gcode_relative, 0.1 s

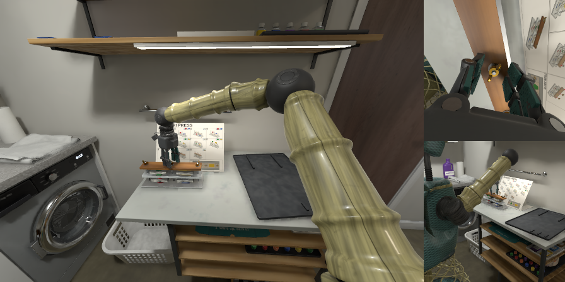R 779 77 139, 0 0 -100, 73 -68 0, 46. Base. Camera 141 -17 539, 89 -16 -43, -18 -98 0

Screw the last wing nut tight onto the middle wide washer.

G91 G1 X0.4 Y-0.4 Z0.1 A0.5 B-0.1 C11.9 S46.0
